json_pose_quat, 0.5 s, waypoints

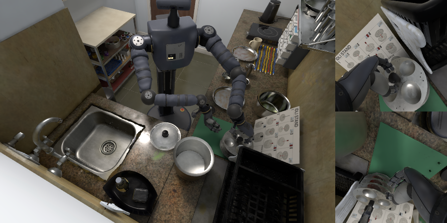R 596 150 116, 80 56 -20, -17 -11 -98, 18, tips 15 30 124, 21 64 126, 4 63 125, -13 64 122, -28 66 109. L 704 230 156, 0 0 -100, -63 -78 0, 43, tips 15 -18 124, 24 -76 125, 6 -76 126, -10 -40 66, -21 -39 59. Base. Camera 1012 -303 1028, -56 16 -81, 26 96 1
{"right": {"position": [0.596, 0.150, 0.116], "rotation": [0.560, -0.687, 0.360, -0.291], "gripper": 0.018, "thumb": [0.015, 0.030, 0.124], "index": [0.021, 0.064, 0.126], "middle": [0.004, 0.063, 0.125], "ring": [-0.013, 0.064, 0.122], "little": [-0.028, 0.066, 0.109]}, "left": {"position": [0.704, 0.230, 0.156], "rotation": [0.000, 0.943, -0.332, 0.003], "gripper": 0.043, "thumb": [0.015, -0.018, 0.124], "index": [0.024, -0.076, 0.125], "middle": [0.006, -0.076, 0.126], "ring": [-0.010, -0.040, 0.066], "little": [-0.021, -0.039, 0.059]}, "base": [0.000, 0.000, 0.000]}

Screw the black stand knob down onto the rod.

{"right": {"thumb": [0.015, 0.030, 0.125], "ring": [-0.013, 0.064, 0.121]}, "left": {"position": [0.700, 0.228, 0.155], "rotation": [0.001, 0.943, -0.334, 0.001], "gripper": 0.030, "thumb": [0.015, -0.024, 0.124], "index": [0.024, -0.067, 0.125], "middle": [0.007, -0.066, 0.126]}}
